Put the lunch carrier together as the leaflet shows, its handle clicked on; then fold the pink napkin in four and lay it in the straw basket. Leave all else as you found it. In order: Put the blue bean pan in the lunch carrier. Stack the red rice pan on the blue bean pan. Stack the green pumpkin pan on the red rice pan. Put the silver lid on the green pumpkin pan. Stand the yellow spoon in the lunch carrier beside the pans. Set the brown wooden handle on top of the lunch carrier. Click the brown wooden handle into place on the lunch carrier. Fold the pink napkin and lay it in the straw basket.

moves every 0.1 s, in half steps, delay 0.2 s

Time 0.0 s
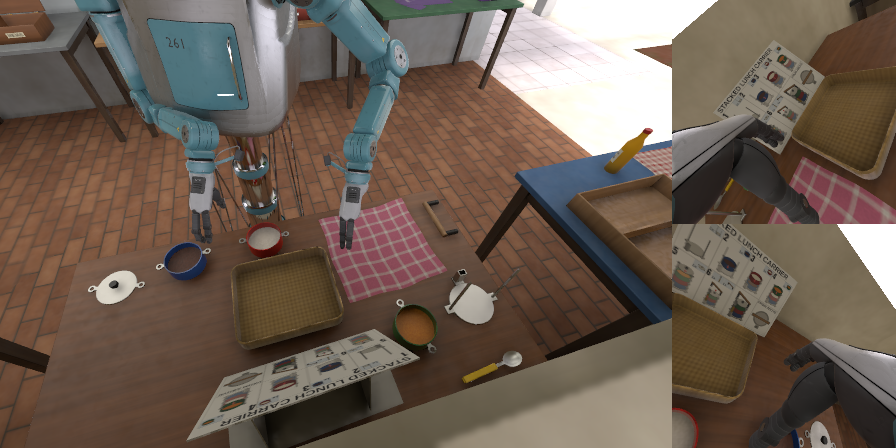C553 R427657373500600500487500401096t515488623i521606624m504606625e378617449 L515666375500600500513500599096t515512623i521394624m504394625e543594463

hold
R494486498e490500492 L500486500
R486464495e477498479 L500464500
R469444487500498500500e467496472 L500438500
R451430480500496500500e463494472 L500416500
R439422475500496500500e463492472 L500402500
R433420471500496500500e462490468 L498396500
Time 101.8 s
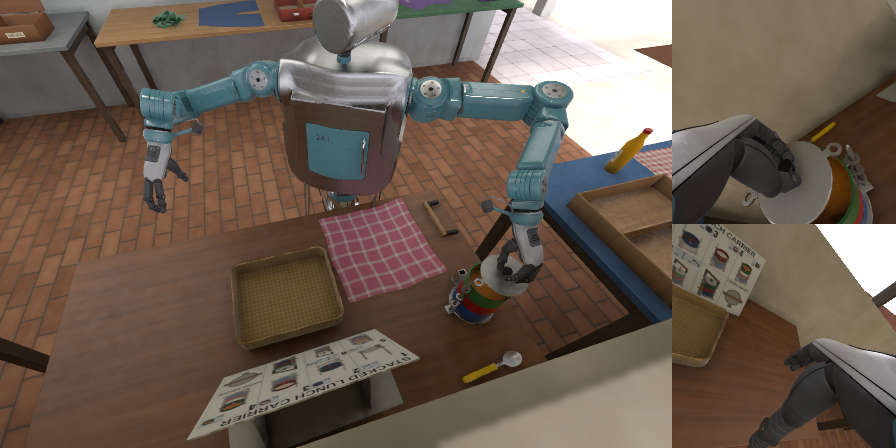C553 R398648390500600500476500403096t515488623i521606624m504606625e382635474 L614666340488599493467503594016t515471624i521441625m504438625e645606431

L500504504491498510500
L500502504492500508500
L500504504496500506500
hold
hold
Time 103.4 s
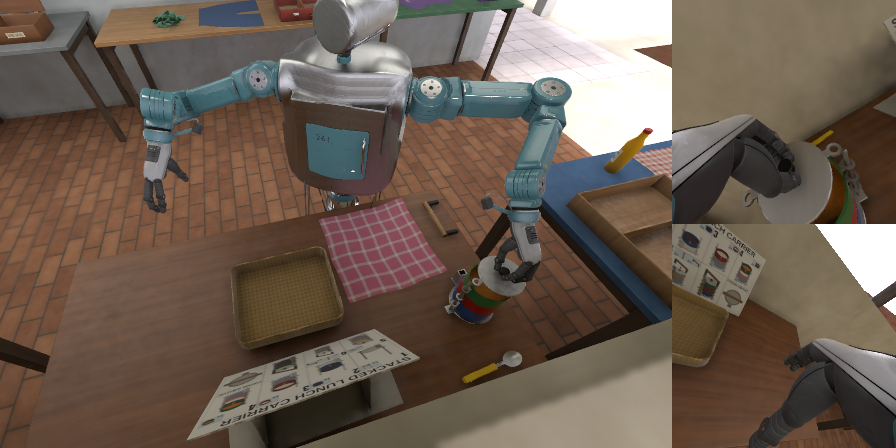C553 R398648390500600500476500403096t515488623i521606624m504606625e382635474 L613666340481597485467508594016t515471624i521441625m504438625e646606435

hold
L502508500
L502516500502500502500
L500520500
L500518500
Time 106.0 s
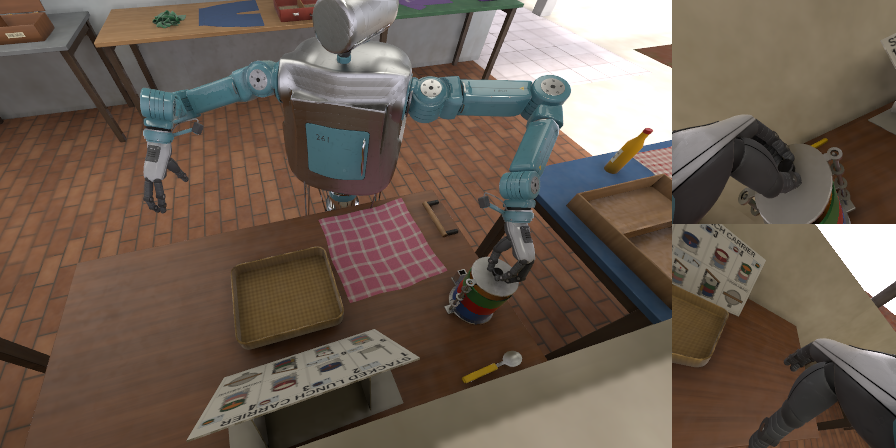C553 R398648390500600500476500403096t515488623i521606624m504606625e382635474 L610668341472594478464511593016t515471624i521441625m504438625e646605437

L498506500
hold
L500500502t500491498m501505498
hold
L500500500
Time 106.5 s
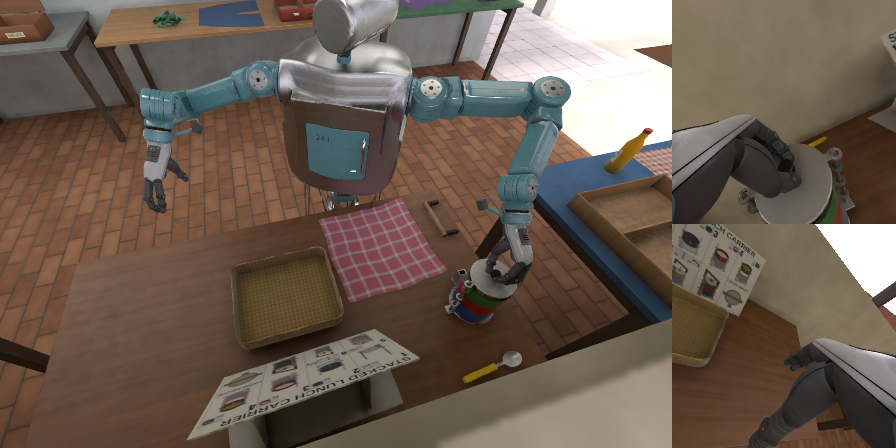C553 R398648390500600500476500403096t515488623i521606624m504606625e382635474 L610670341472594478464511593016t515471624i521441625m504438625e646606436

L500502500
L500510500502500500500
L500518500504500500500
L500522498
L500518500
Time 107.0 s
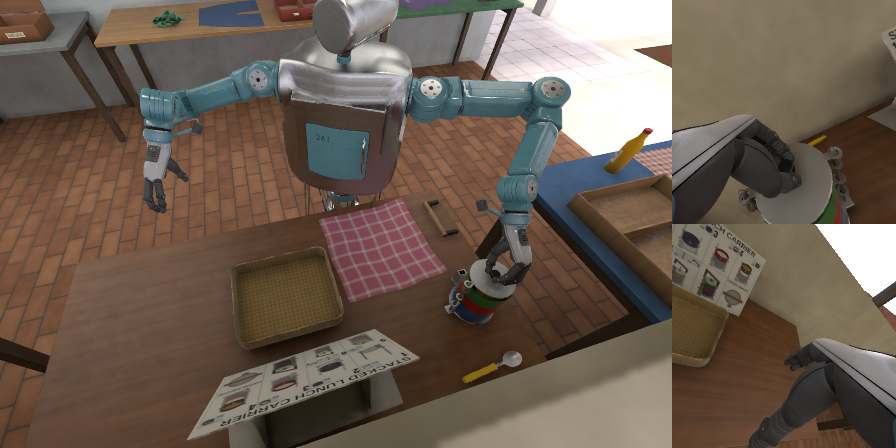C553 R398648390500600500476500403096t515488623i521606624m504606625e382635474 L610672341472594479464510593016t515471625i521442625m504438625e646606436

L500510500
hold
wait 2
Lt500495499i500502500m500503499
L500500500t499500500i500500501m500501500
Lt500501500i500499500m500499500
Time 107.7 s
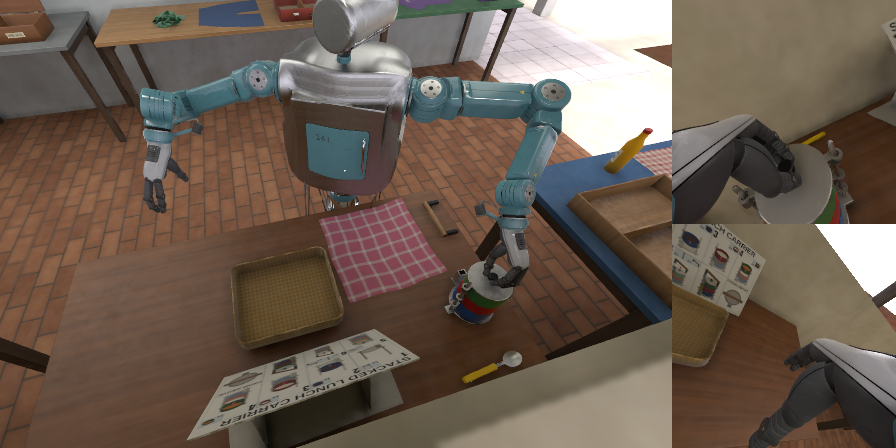C553 R398648390500600500476500403096t515488623i521606624m504606625e382635474 L610674341472594480464509593017t516471625i521441625m504438625e646607435

L500498500t500502500i500498499m500498500
Lt500502500i500498499m500498500
L500492500t500503500i500497500m500497500
L500474500t500507500i500490501m500492500
L500454500t500505500i500490501
L500448500i500492500
L500454500500500502500
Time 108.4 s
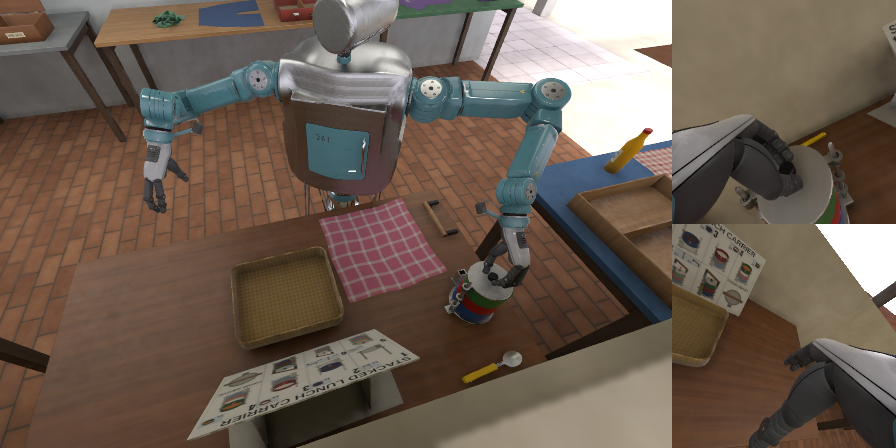C553 R398648390500600500476500403096t515488623i521606624m504606625e382635474 L610672341472594480464509593027t515476625i521436625m504433625e646606435

L500472500
hold
hold
hold
hold
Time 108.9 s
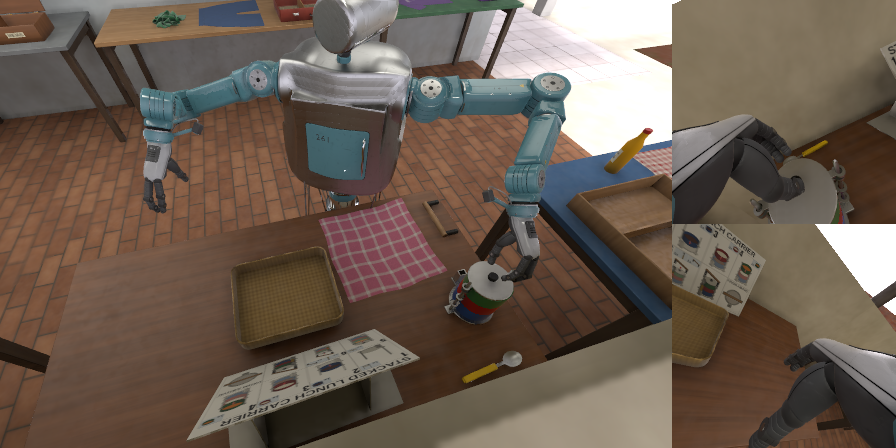C553 R398648390500600500476500403096t515488623i521606624m504606625e382635474 L610663341472594480464509593036t515479625i521428625m504428625e646604438

hold
L500500498
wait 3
Li500498501
Lt500507501i499490502m500508496
Lt500519501i497478501m501524477
Lt500528499i495473498m501525462
L502500500t500525497i495478496m500516462
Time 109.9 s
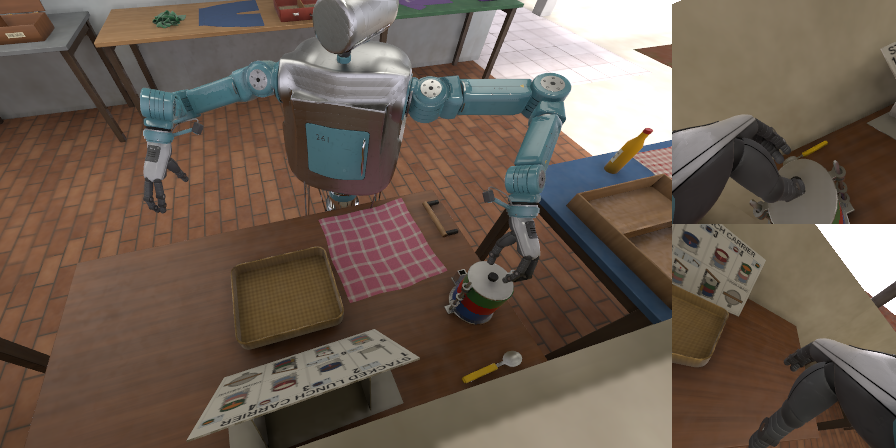C553 R398648390500600500476500403096t515488623i521606624m504606625e382635474 L610663341472594480464509593041t515483625i521421627m505434622e646604438

Lt500516497i498488497
Li498495499m501502490
Lm501501494
Lm500500495
Lm500500497
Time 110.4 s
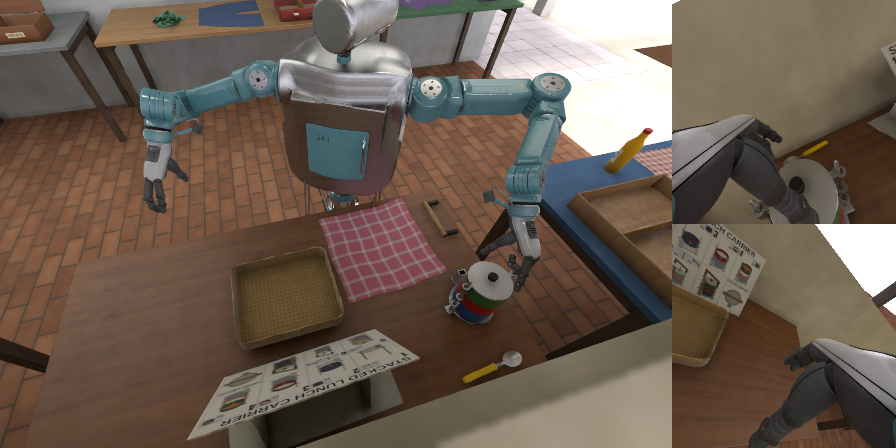C553 R398648390500600500476500403096t515488623i521606624m504606625e382635474 L610663341472594480464509593072t515512623i516394624m506456579e646604438

hold
L500500496t500493502i500508502
L499500478502504498500t500488502i500513502
L498500458504510496500t500487501i500516501
L497504440506514494500t500489500i500512500
L499508430506514494500t500491500i500510500
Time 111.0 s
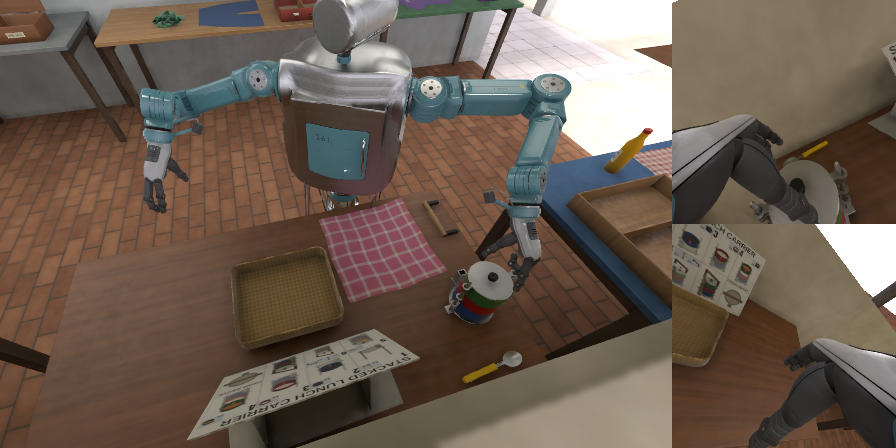C553 R398648390500600500476500403096t515488623i521606624m504606625e382635474 L610663339472594480465509593062t515506625i515402626m506456575e646605436

L501510430506514494500t500489500i500511500
L501510434506514494500t500489500i500511500
L501512438504512494500t500490500i500511500
L501518440504512496500t500491500i500511500
L501524444504510496500t500491500i500506500
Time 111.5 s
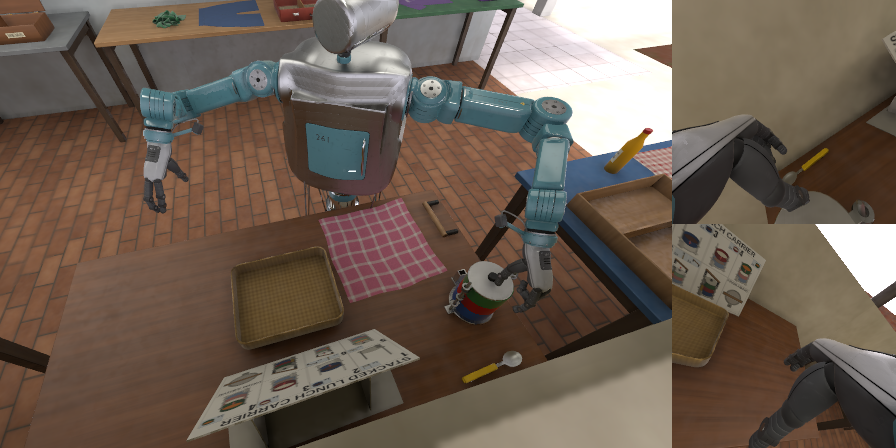C553 R398648390500600500476500403096t515488623i521606624m504606625e382635474 L610665322475596490478505597035t515489625i515422626m506456575e642612419

L499532448504510496500t500491500i500504500
L500540456504508496500t500498499i500506499m500500499
L500546464502508496500t500499500i500502500m500500499e472518457
L501548472502506496500t500498500i500502500e476512469
L501550478t500493499i500504499m500500499e479518473
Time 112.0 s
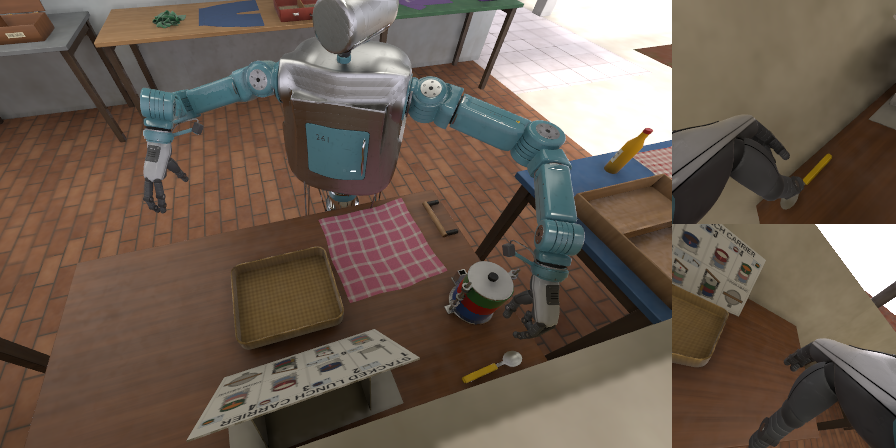C553 R398648390500600500476500403096t515488623i521606624m504606625e382635474 L610672308477597496488501599017t515477625i515432626m506457574e635619405

L501554484500502498500t500499500i500499500m500500501
L502554490500502498500t500499500
L502548494
L500540498
L500524500500500500500
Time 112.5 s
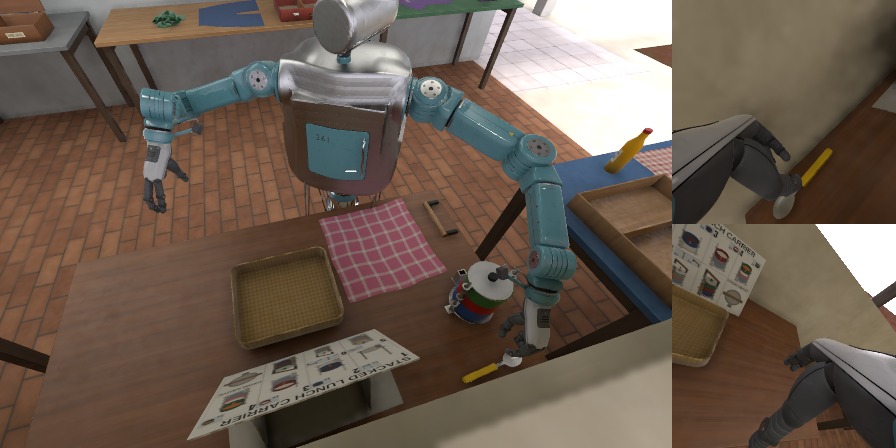C553 R398648390500600500476500403096t515488623i521606624m504606625e382635474 L610686303479598498492500600014t515474624i516434625m506457574e629624398

hold
hold
hold
hold
L504522490
L505546478
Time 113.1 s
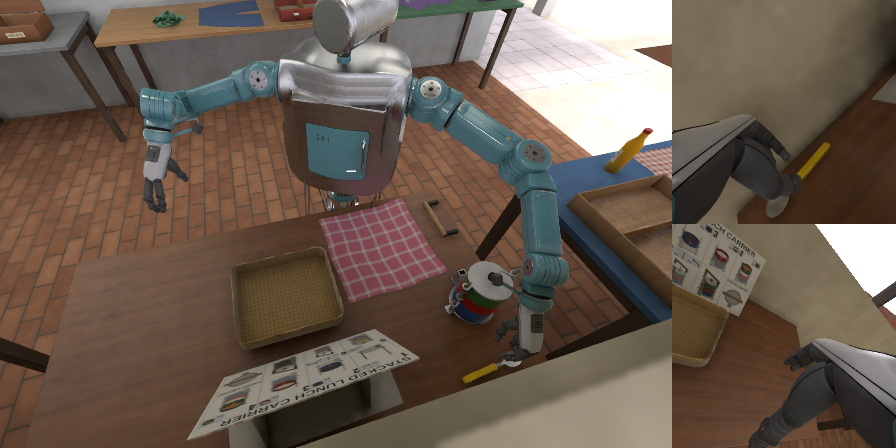C553 R398648390500600500476500403096t515488623i521606624m504606625e382635474 L610692303479598498492500600014t515474624i516433626m506457574e628627397

L505566470
L506572468
L505568478
L504556490
L504540498
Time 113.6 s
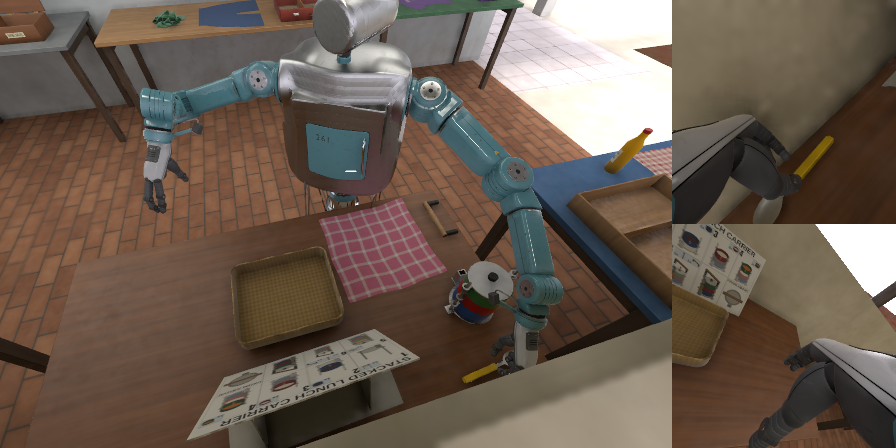C553 R398648390500600500476500403096t515488623i521606624m504606625e382635474 L611706296479598499492500600014t515474624i516433626m506457574e618635390

L502526500
L500514500
hold
hold
hold
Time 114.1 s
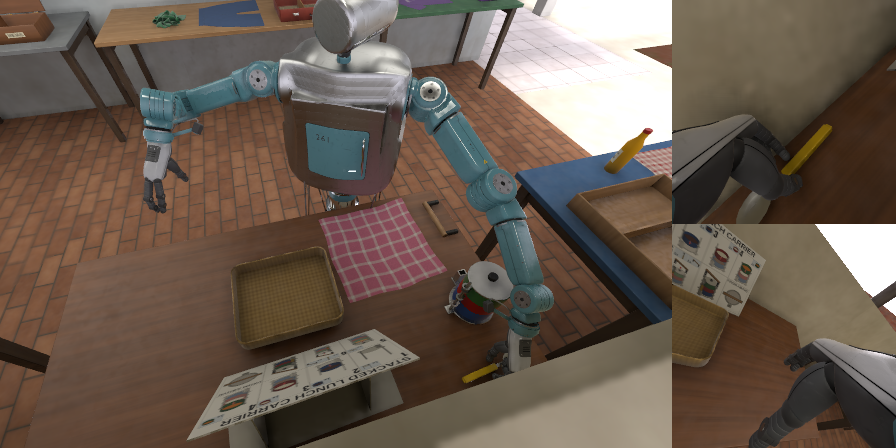C553 R398648390500600500476500403096t515488623i521606624m504606625e382635474 L612713296479598498492500600014t515474624i516433626m506457574e609641386

Lt500495500i500505500
L500504500
Lt500494500i500506500
Lt499494500i500506500
Lt499494500i500506500
Lt499493500i500506500
Lt500494498i501504498
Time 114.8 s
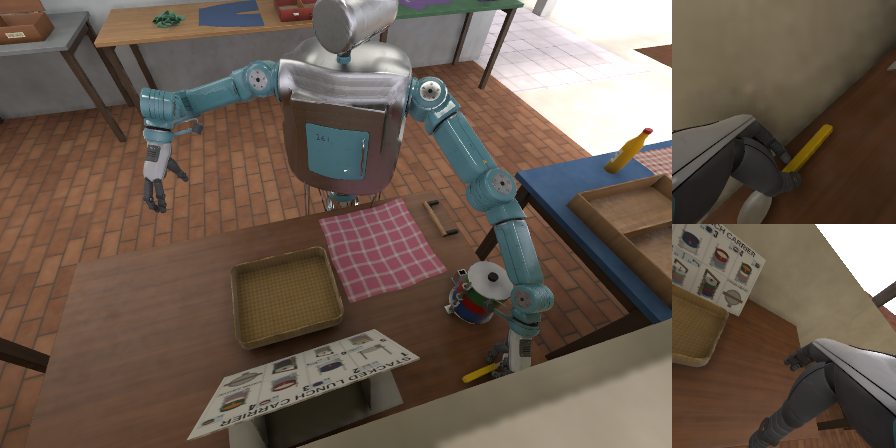C553 R398648390500600500476500403096t515488623i521606624m504606625e382635474 L612713296479598498492500600008t516471625i516439626m506457574e608641386

Lt501488496i502510496m500500498
Lt501482494i503515494m500500497
L500500498t501481494m500500497
Li502515494m500500497
Lm500500497
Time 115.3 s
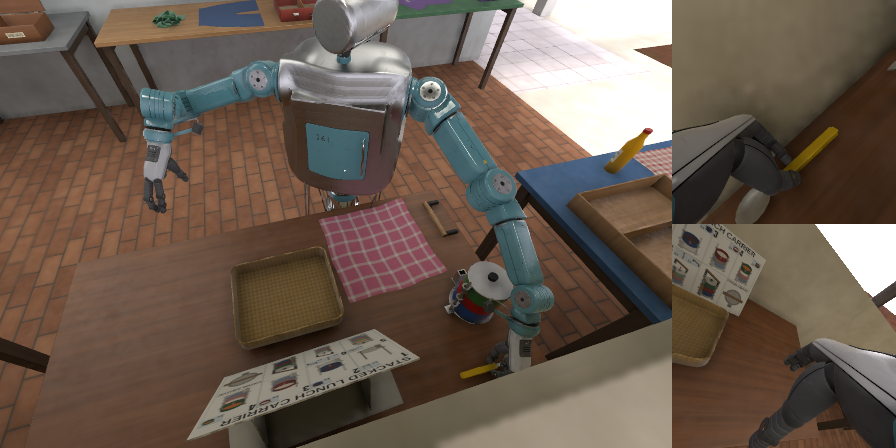C553 R398648390500600500476500403096t515488623i521606624m504606625e382635474 L612713296479598498492500600004t516469625i516442625m506456573e608641386

Lt503483495m500500497
Lt503485495i502514495
Lt501493498i501506498m500500499
Lt500501500i500499500m500500502
Li500499500
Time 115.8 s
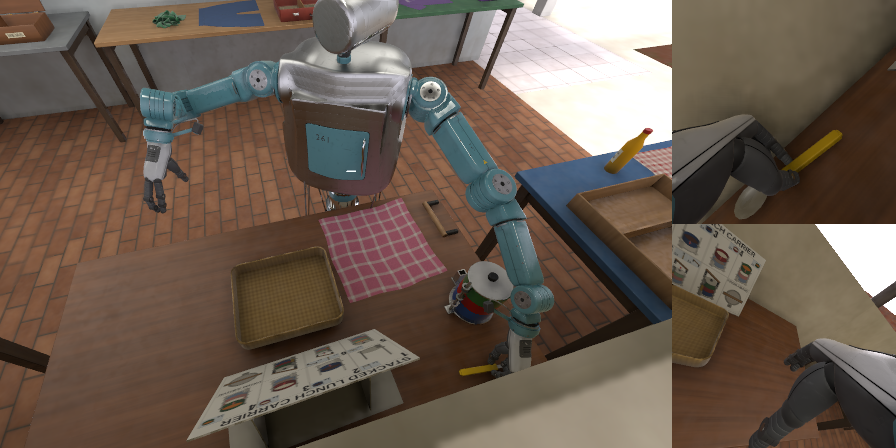C553 R398648390500600500476500403096t515488623i521606624m504606625e382635474 L612713296479598498492500600004t514468625i516442625m506456569e608641386

Lt500502500i500499500m500500501
Lt500502500i500498500
Lt500504500i499497500
Lt501505500i499494500m500500502
Lt501503500
Lm500500502
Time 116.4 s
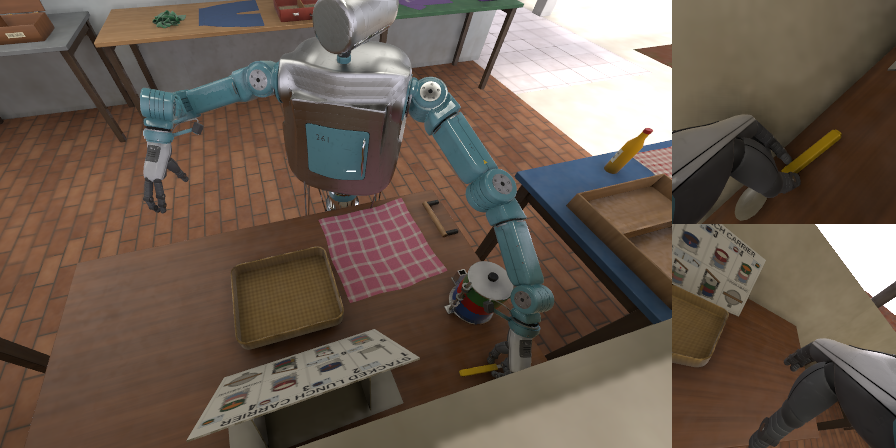C553 R398648390500600500476500403096t515488623i521606624m504606625e382635474 L612713296479598498492500600009t514471625i516439626m506456570e608641386

Lt501499500m500500502
hold
hold
L498506502500498502500t500495500i500505500m500500501
L498510504t500494500i501506500
L498510504t500494500i501506500
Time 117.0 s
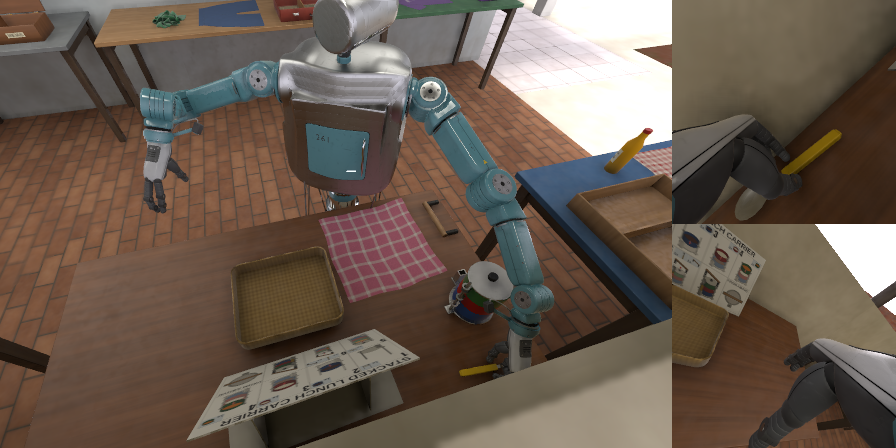C553 R398648390500600500476500403096t515488623i521606624m504606625e382635474 L612713296479598498492500600013t515473625i515434626m506456574e608641386

Lt500493500i501506500
Lt500493500i500506500
L498512500t500492499i500507500
Lt501492497i501505498
Lt501486495i502511495m500500497
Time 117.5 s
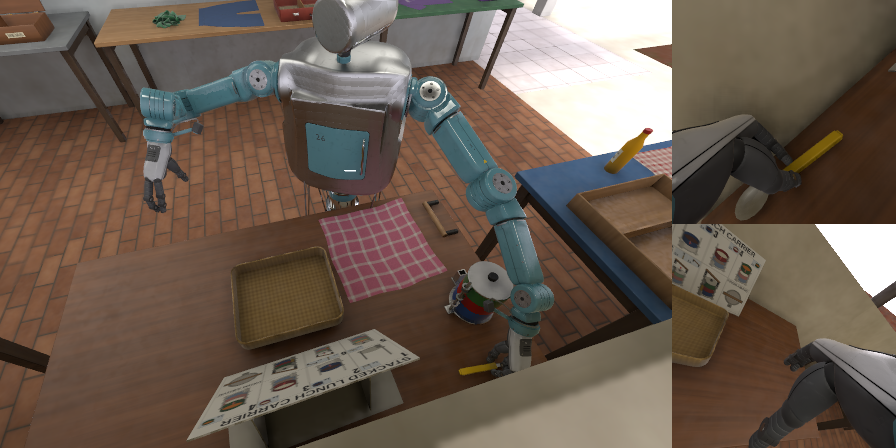C553 R398648391500600500476500403096t515488623i521606624m504606625e382635474 L612713296479598498491500600006t515470626i516442626m506456574e609641386

Lt502481494i503515493
Lt502480494m500500497
Lm500500497
Lm500500497
Lm500500497
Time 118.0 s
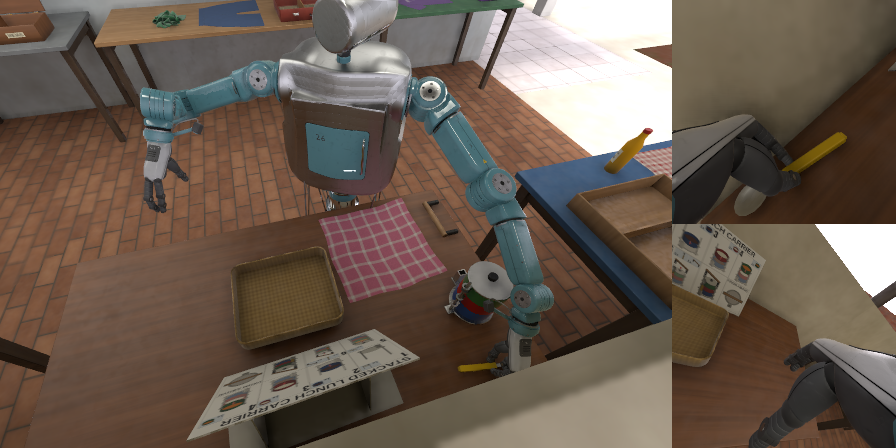C553 R398648391500600500476500403096t515488623i521606624m504606625e382635474 L612713296479598498491500600005t515470625i517444625m506456571e609641386

Lm500500497
hold
Lm500500497
L498510500
L498504500m500500497
L498496502
L498482504
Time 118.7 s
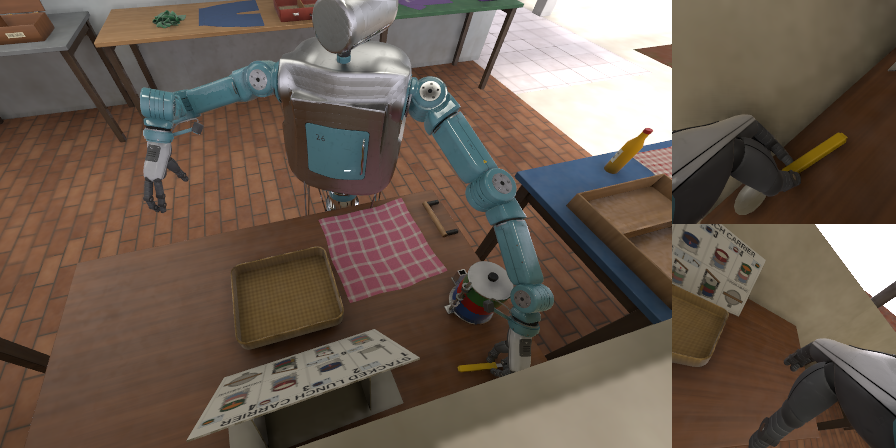C553 R398648390500600500476500403096t515488623i521606624m504606625e382635474 L612713296479598498491500600005t515470625i517444625m507456565e609641386

L498472506t503484495i502513495m500499499
L498468508t502489497i501508497
L498472508t502491498i500507498
L500482504
hold
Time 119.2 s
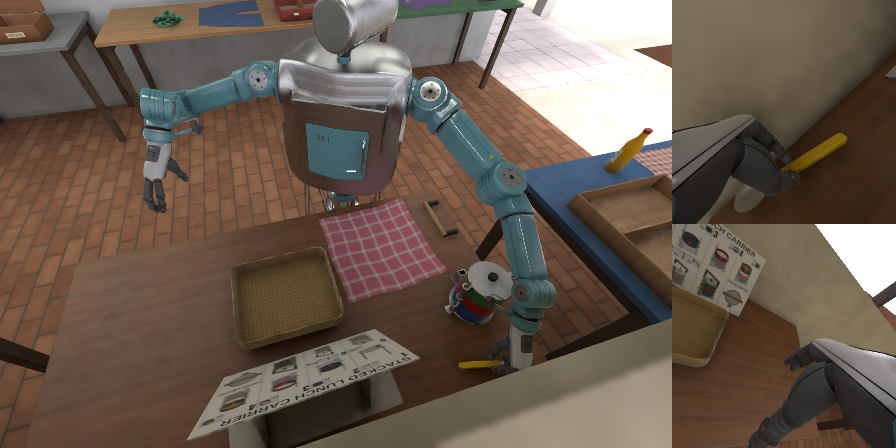C553 R398648390500600500476500403096t515488623i521606624m504606625e382635474 L611708297479598498491500600005t515468625i517442626m507455563e616638390

Lm500500501
hold
hold
L498476506
L496448510
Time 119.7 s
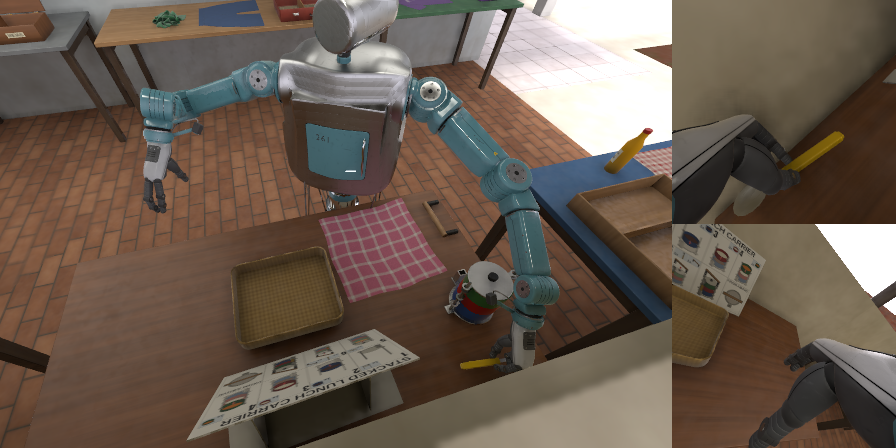C553 R398648390500600500476500403096t515488623i521606624m504606625e382635474 L611706298479598498491500600005t515468625i516441626m507455564e618636391

L495418518498500498500
L489402527494502496500t501492498i502510497
L486394535486504491500t501491498
L480396539479506485500t501489497i502512496m500500499
L474406543471508479500t501487496i502513495
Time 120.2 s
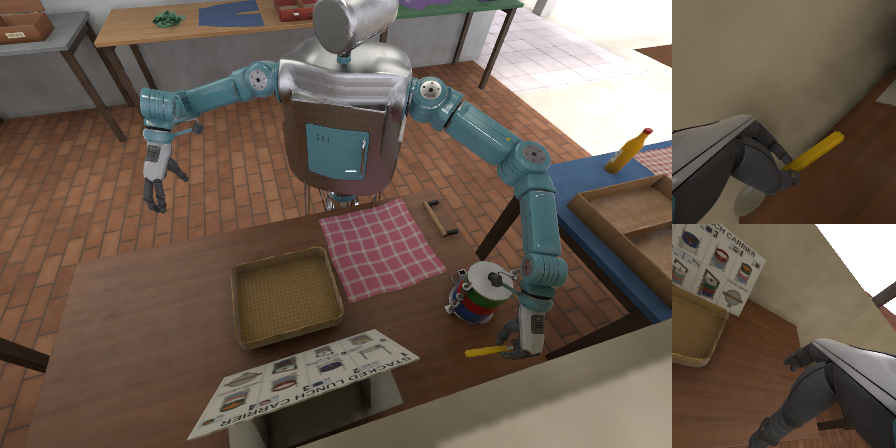C553 R398648390500600500476500403096t515488623i521606624m504606625e382635474 L610688302481598495492504600005t515468625i516442626m507455564e628628397

L470420546463510474500t502486496i502514495
L468438544461512472500t502484495i502515494
L470452542461512472500t502483494i503517493
L472466537459512472500
L472474535458512470500i503516494
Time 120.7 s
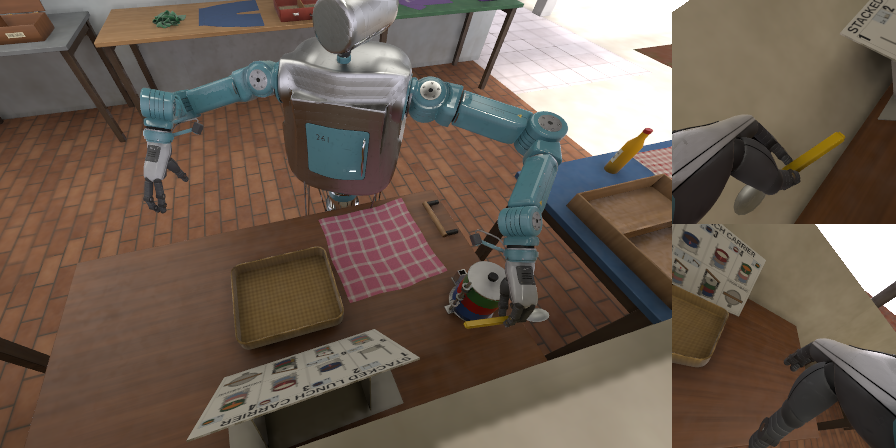C553 R398648390500600500476500403096t515488623i521606624m504606625e382635474 L604666312502594465504535594004t515468625i516443626m507455563e640617413

L474478535460512470500
L476480537460512470500t502488497i501512496
L478484537458512470500t502489497i500510496
L478488539460512468500t502488497i501512496
L480488541462512466500t503486496i502514495
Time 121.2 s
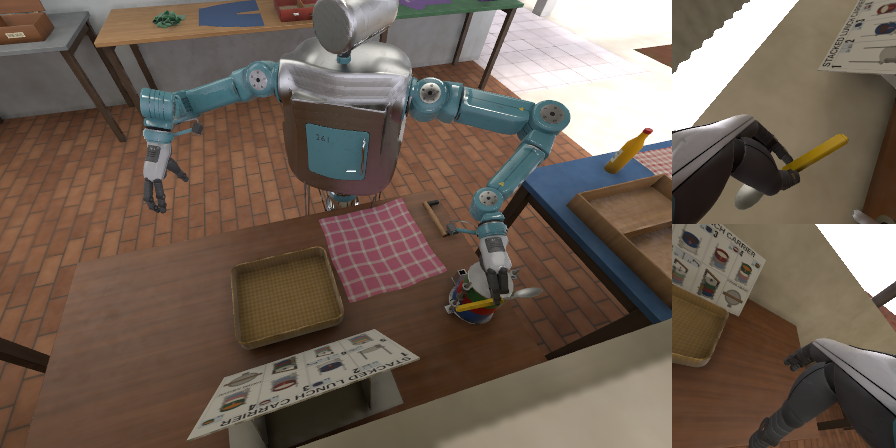C553 R398648390500600500476500403096t515488623i521606624m504606625e382635474 L598659321520572433526562574004t515468625i517442626m507455563e643614421

L482490543462512466500t503484495i503515494
L484494545462512464500t503483495i503517494
L486498547464510462500t502483495
L489502553468510462500
L491508557472510459500i501517493
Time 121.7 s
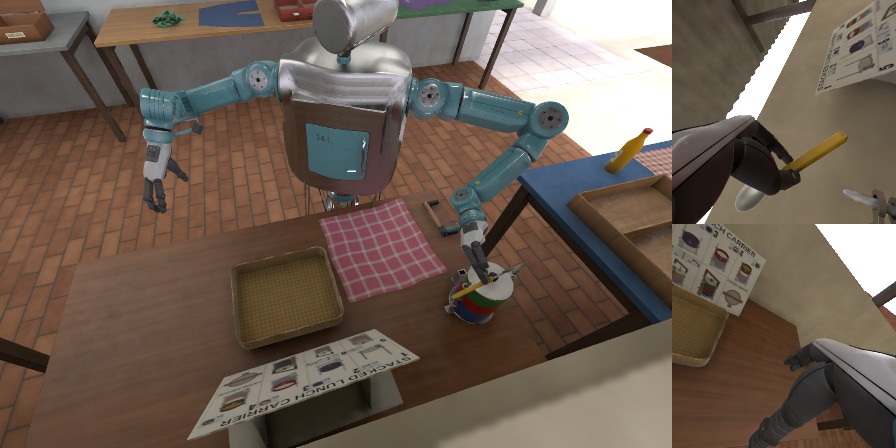C553 R398648390500600500476500403096t515488623i521606624m504606625e382635474 L593655332528536411554570546004t515468625i517443626m507455563e643614422

L497514562474510457500
L501522568478508453500
L508530576484504451500
L514540579490500450500
L522550583496496452500
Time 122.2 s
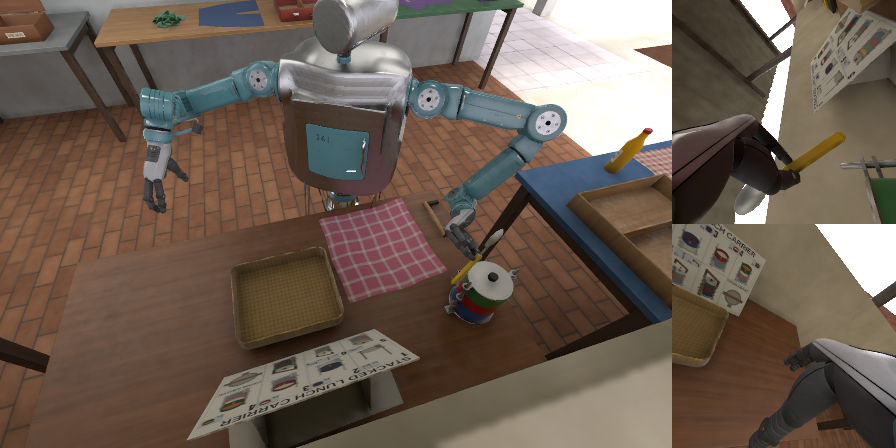C553 R398648390500600500476500403096t515488623i521606624m504606625e382635474 L592658349528503404582551526004t515468625i516443626m507455563e644615424

L528560583502494452500
L531566571506492456500
L531570551508492460500
L527560517505494472500t502485496i502514495
L520544491503496486500t502486496i502512495
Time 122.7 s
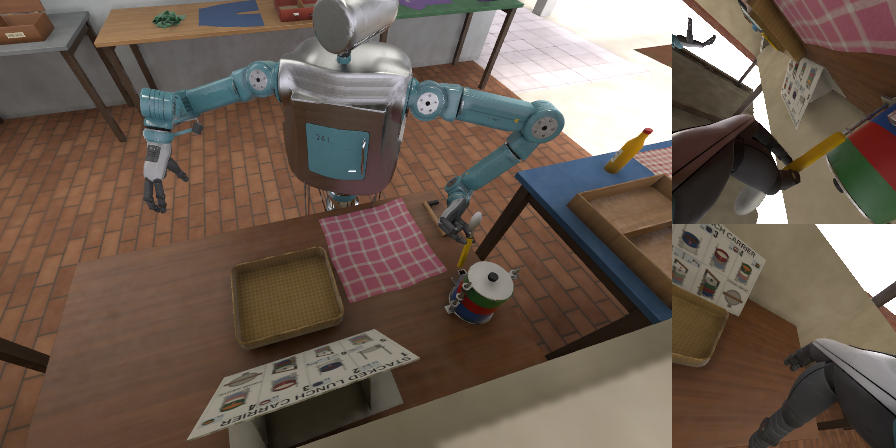C553 R398648390500600500476500403096t515488623i521606624m504606625e382635474 L599672369530490405595512529004t515468625i516443626m507455563e644615426

L509524488t502485496i502514495
L504508494t502489497i502509497
Lt502491498i501508498
hold
Li501509497m500500501
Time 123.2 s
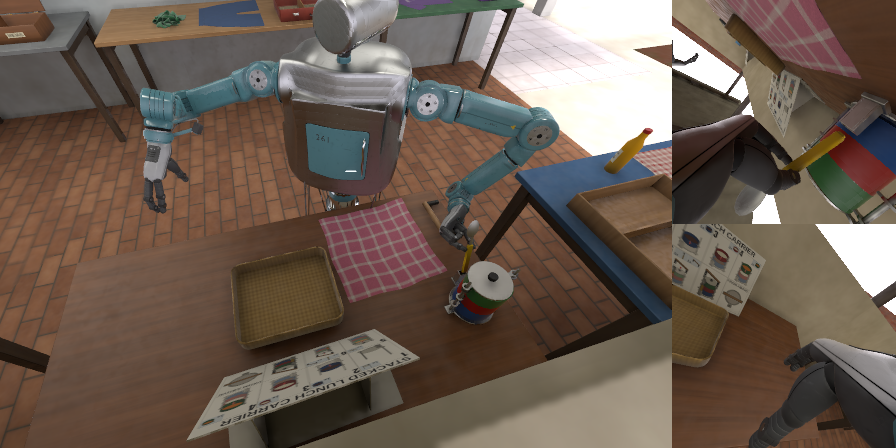C553 R398648390500600500476500403096t515488623i521606624m504606625e382635474 L602680369531489406595502531005t515468625i516442626m507455563e644620425

Lt501492498
hold
hold
L500502502502502496500
L500506504504504492500
L500506506504506492500
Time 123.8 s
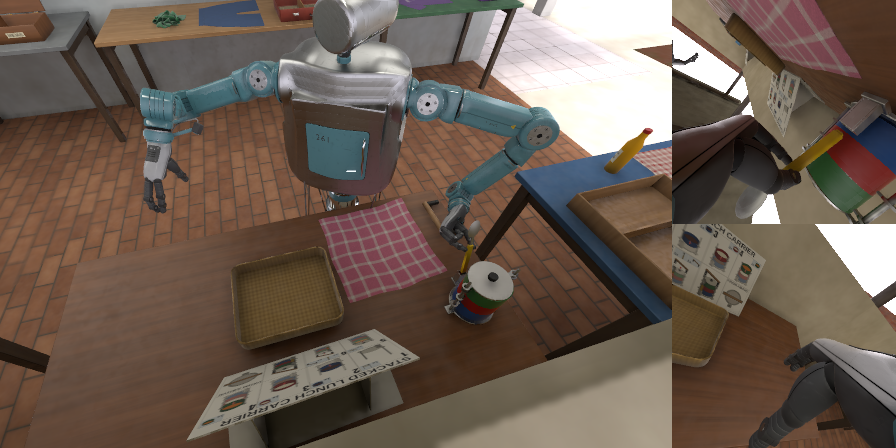C553 R398648390500600500476500403096t515488623i521606624m504606625e382635474 L602680369531489406595502531005t516468625i516442626m507455564e644620425

L500506504504506494500
L500504502
Lt500491498
L500500500500500498500
hold
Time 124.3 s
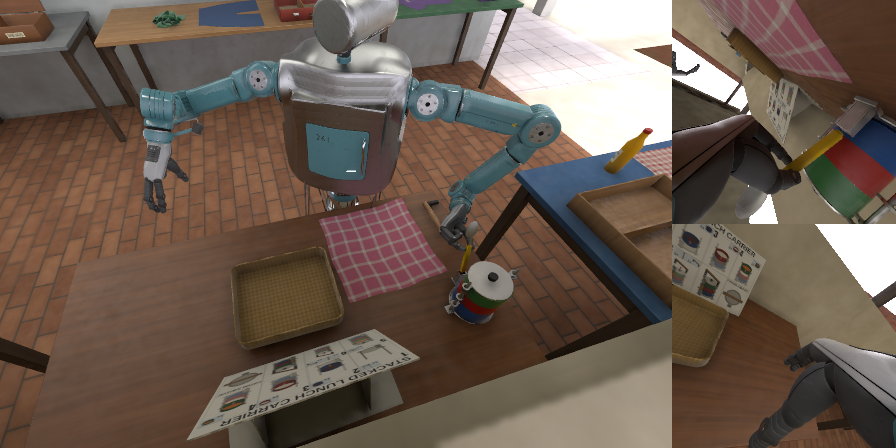C553 R398648390500600500476500403096t515488623i521606624m504606625e382635474 L602681370527490404596496527005t516468625i516442626m507455564e644618426

hold
hold
L502504500498502500500
L502508500498504498500
L500510500
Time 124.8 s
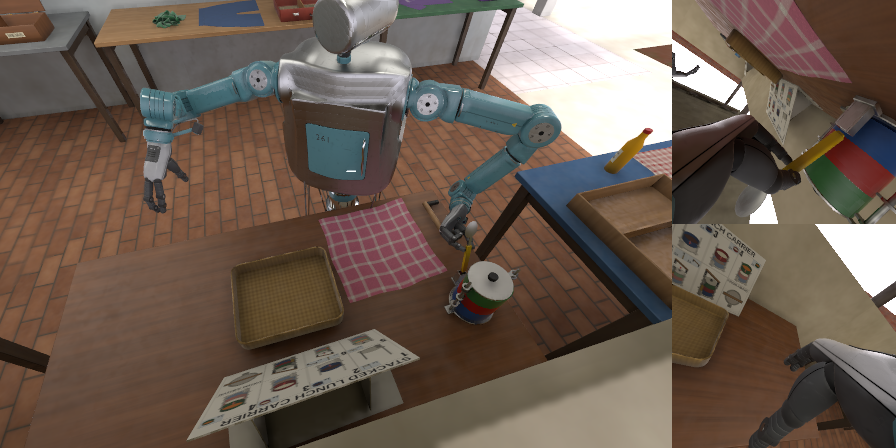C553 R398648390500600500476500403096t515488623i521606624m504606625e382635474 L602681370527490404596495527005t515469625i516442626m507455564e644618426

L500508500502500500500
L502504498506500502500
L502498494512500503500
L504496490514500503500
L504498490516500505500
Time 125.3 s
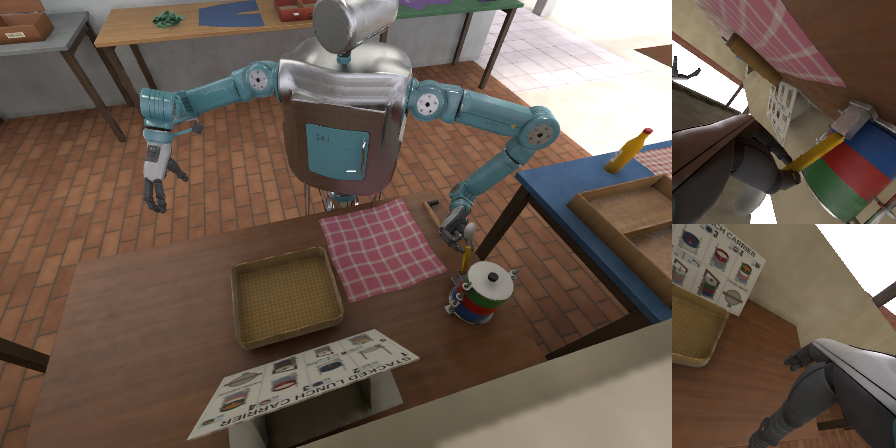C553 R398648390500600500476500403096t515488623i521606624m504606625e382635474 L602683370525491404596494526005t515468625i516442626m507455564e644619426

L504498490516500505500
L500500500500500500500t502489497i502511496
Lt502488496i502512495
Li502512496m500500499
hold
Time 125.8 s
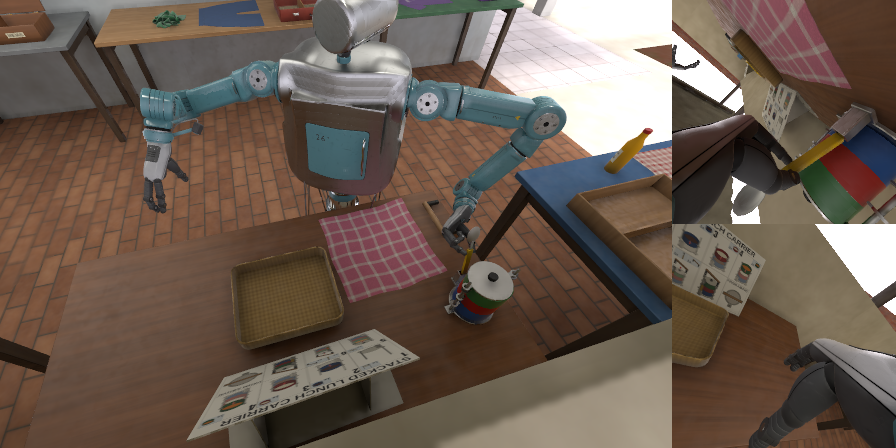C553 R398648390500600500476500403096t515488623i521606624m504606625e382635474 L603683368525501403597495525005t515468625i516442626m507455564e645614427

hold
hold
L500498500498498502500t501491498i502511496
L500496502498496504500t501492498i502509497
L498496504498494506500
